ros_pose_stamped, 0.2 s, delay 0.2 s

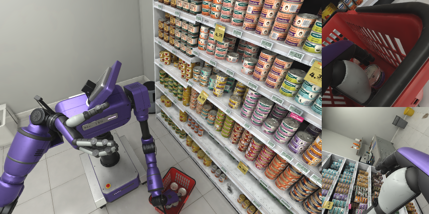R 628 -22 1385, 28 95 15, 93 -24 -27, 168, tips 26 -19 216, 37 182 218, 7 183 219, -22 184 213, -49 181 180. L 672 351 53, -3 0 -100, 7 -100 0, 116, tips 26 -49 218, 38 -190 215, 7 -192 219, -16 -58 118, -35 -60 106. Camera 1220 -111 1968, -64 39 -66, 52 85 0
right_pose: {position: {x: 0.6283, y: -0.0223, z: 1.3852}, orientation: {x: -0.572, y: -0.315, z: -0.540, w: 0.531}}
right_gripper: {position: 0.1680}
right_thumb: {thumb_x: 0.0262, thumb_y: -0.0185, thumb_z: 0.2162}
right_index: {index_x: 0.0369, index_y: 0.1823, index_z: 0.2183}
right_middle: {middle_x: 0.0070, middle_y: 0.1831, middle_z: 0.2193}
right_ring: {ring_x: -0.0219, ring_y: 0.1838, ring_z: 0.2128}
right_little: {little_x: -0.0491, little_y: 0.1807, little_z: 0.1800}
left_pose: {position: {x: 0.6717, y: 0.3511, z: 0.0534}, orientation: {x: 0.999, y: 0.033, z: -0.014, w: 0.000}}
left_gripper: {position: 0.1162}
left_thumb: {thumb_x: 0.0264, thumb_y: -0.0489, thumb_z: 0.2179}
left_index: {index_x: 0.0378, index_y: -0.1901, index_z: 0.2155}
left_middle: {middle_x: 0.0071, middle_y: -0.1923, middle_z: 0.2187}
left_ring: {ring_x: -0.0157, ring_y: -0.0575, ring_z: 0.1176}
left_little: {little_x: -0.0345, little_y: -0.0602, little_z: 0.1061}

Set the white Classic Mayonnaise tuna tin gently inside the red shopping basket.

right_pose: {position: {x: 0.6283, y: -0.0226, z: 1.3851}, orientation: {x: -0.572, y: -0.315, z: -0.541, w: 0.530}}
right_thumb: {thumb_x: 0.0261, thumb_y: -0.0185, thumb_z: 0.2162}
right_middle: {middle_x: 0.0069, middle_y: 0.1831, middle_z: 0.2193}
left_pose: {position: {x: 0.6712, y: 0.3510, z: 0.1015}, orientation: {x: 0.999, y: 0.033, z: -0.016, w: 0.000}}
left_gripper: {position: 0.1163}
left_thumb: {thumb_x: 0.0263, thumb_y: -0.0490, thumb_z: 0.2179}
left_index: {index_x: 0.0377, index_y: -0.1906, index_z: 0.2154}
left_middle: {middle_x: 0.0072, middle_y: -0.1923, middle_z: 0.2188}
left_ring: {ring_x: -0.0162, ring_y: -0.0571, ring_z: 0.1182}
left_little: {little_x: -0.0330, little_y: -0.0599, little_z: 0.1067}
